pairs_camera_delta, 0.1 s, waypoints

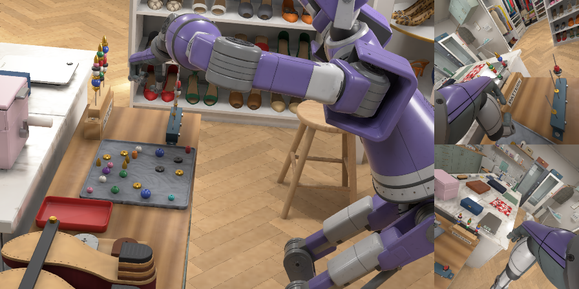R -80 -501 1960, -9 89 46, -99 -11 2, 96, tips 15 -12 123, 21 106 124, 4 106 125, -13 107 122. L -177 -136 1808, -13 86 49, 73 41 -54, 10, tips 18 -29 106, 17 -65 108, 6 -44 74, -10 -40 65. Base. Camera 879, 9 -89 -46

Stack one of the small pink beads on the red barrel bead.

R: position x=+0 y=+0 z=+0 | L: position x=-21 y=+38 z=-34 rotation rx=+0.0 ry=-0.3 rz=-0.1 grip=-1 thumb thumb_x=+0 thumb_y=+0 thumb_z=+0 index index_x=+0 index_y=+0 index_z=+0 middle middle_x=+1 middle_y=+0 middle_z=-1 ring ring_x=+0 ring_y=+0 ring_z=+0 | base forward=+0 left=+0 turn_left=+0.0
